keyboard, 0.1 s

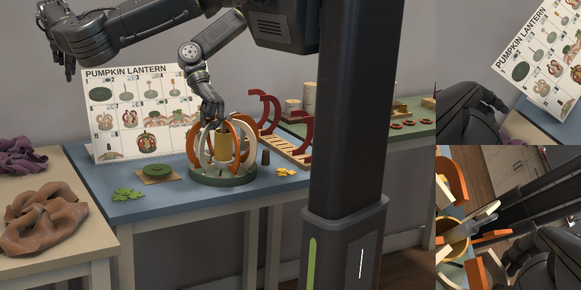R -18 502 1511, -17 96 -23, 83 1 -56, 16, tips 13 25 104, 20 53 105, 5 54 105, -8 34 55, -18 33 49. L -389 361 1506, 0 100 0, 10 0 -100, 45, tips 13 0 104, 13 -79 105, 6 -37 62, -8 -34 55, -18 -32 50. Base. Camera 1472, 0 35 94, 100 -1 0

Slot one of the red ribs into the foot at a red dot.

R> d11 r8 w8 e1 z2
